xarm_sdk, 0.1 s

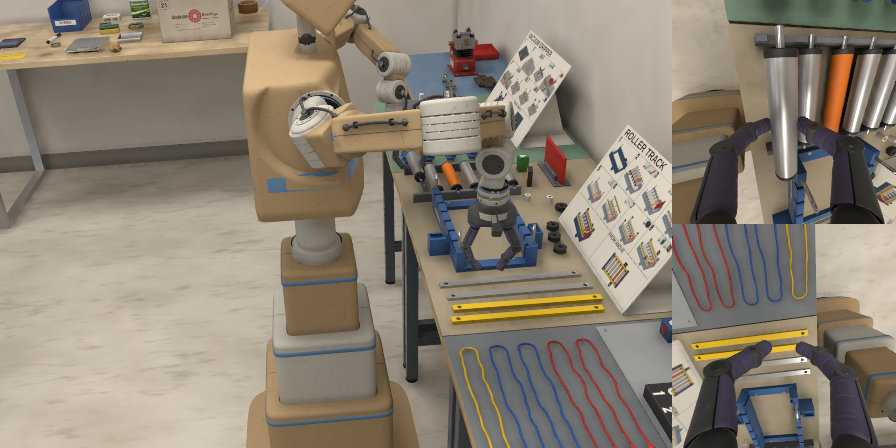R 342 -326 186, 0 0 -100, -98 18 0, 27, tips 0 -22 146, 0 21 147. L 308 373 79, 28 -1 -96, 96 1 28, 25, tips 0 21 145, 0 -21 146. Base. Camera -4 -1510 995, 3 86 -50, 100 -7 -5
right.set_servo_cartesian([341.6, -326.2, 185.8, -179.9, 0.0, -100.5])
right.set_gripper_position(183)
right.move_thumb(0.0, -22.2, 145.8)
right.move_index(0.0, 21.5, 146.7)
left.set_servo_cartesian([307.8, 372.6, 79.1, 164.0, 0.6, 90.5])
left.set_gripper_position(171)
left.move_thumb(0.0, 21.2, 145.4)
left.move_index(0.0, -20.8, 145.9)
base.move(0.0, 0.0, 0.0)

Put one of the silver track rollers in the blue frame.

right.set_servo_cartesian([341.6, -326.2, 185.8, -180.0, 0.1, -100.5])
right.set_gripper_position(184)
right.move_thumb(0.0, -22.5, 146.2)
left.set_servo_cartesian([311.0, 344.3, 129.7, 165.5, 3.5, 96.1])
left.set_gripper_position(73)
left.move_thumb(0.0, 0.8, 137.1)
left.move_index(0.0, 9.0, 132.2)
base.move(0.2, 0.1, 0.0)
